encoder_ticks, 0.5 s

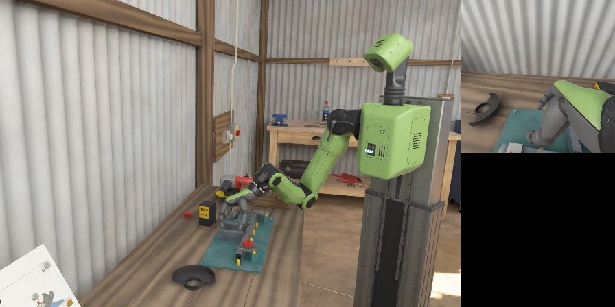R joints 5 21 122 -85 78, 524 -277 904, 45 29 -84, 49 -87 -4, 31, tips 15 15 124, 15 78 125, 6 43 74, -10 40 66. Torso joints 697. Base. Camera 1278 621 1405, -62 -75 -21, -77 63 2
2106,2289,3431,1079,2940,31,15,15,124,15,78,125,6,43,74,-10,40,66,697,0,0,2048

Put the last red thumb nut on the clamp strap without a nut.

2205,2402,3257,978,2998,31,15,15,124,15,78,125,6,43,74,-10,41,66,697,0,0,2048
